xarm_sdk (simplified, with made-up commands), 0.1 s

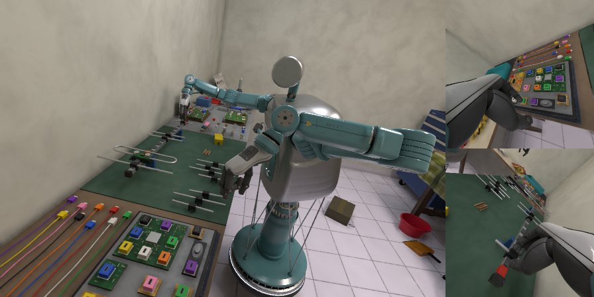R 593 -399 906, 0 0 -100, 25 97 0, 19, tips 15 32 124, 24 67 127, 7 65 127. L 385 471 1016, 0 0 -100, -86 -50 0, 21, tips 15 -22 124, 15 -72 125, 7 -43 74. Base. Camera 490 955 1376, -11 -89 -44, -99 5 14
right.set_servo_cartesian([593.5, -398.5, 906.0, 179.9, 0.1, 165.7])
right.set_gripper_position(171)
right.move_thumb(14.8, 31.5, 124.4)
right.move_index(24.3, 66.6, 126.6)
right.move_middle(6.8, 65.2, 126.6)
left.set_servo_cartesian([385.4, 471.0, 1016.3, -180.0, 0.1, -59.8])
left.set_gripper_position(184)
left.move_thumb(15.3, -21.8, 124.2)
left.move_index(14.9, -72.1, 125.4)
left.move_middle(6.7, -43.1, 74.1)
base.move(0.0, 0.0, 0.0)

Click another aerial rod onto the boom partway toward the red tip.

right.set_servo_cartesian([594.1, -397.8, 911.5, 180.0, 0.2, 165.7])
right.set_gripper_position(154)
right.move_thumb(14.9, 31.2, 124.3)
right.move_index(24.3, 62.6, 125.6)
right.move_middle(6.8, 63.2, 125.6)
left.set_servo_cartesian([385.2, 471.5, 1016.1, -180.0, 0.0, -59.8])
left.set_gripper_position(183)
left.move_thumb(15.5, -22.0, 124.2)
left.move_index(15.0, -72.2, 125.7)
left.move_middle(6.6, -43.2, 73.6)
base.move(-0.1, 0.1, 0.0)
